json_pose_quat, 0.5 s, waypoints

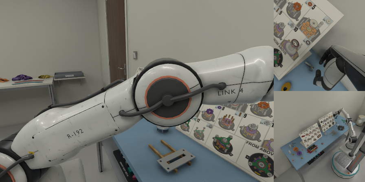R 776 -349 64, 0 0 -100, 95 32 0, 12, tips 24 43 154, 25 91 157, 9 62 105, -14 57 93, -30 56 84. Base. Camera 168 -372 387, 43 86 -26, 90 -45 -1
{"arm": {"position": [0.776, -0.349, 0.064], "rotation": [0.002, -0.582, -0.813, -0.001], "gripper": 0.012, "thumb": [0.024, 0.043, 0.154], "index": [0.025, 0.091, 0.157], "middle": [0.009, 0.062, 0.105], "ring": [-0.014, 0.057, 0.093], "little": [-0.030, 0.056, 0.084]}, "base": [0.000, 0.000, 0.000]}

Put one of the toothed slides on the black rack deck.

{"arm": {"position": [0.772, -0.338, 0.013], "rotation": [0.001, -0.580, -0.815, -0.004], "index": [0.025, 0.090, 0.157]}}
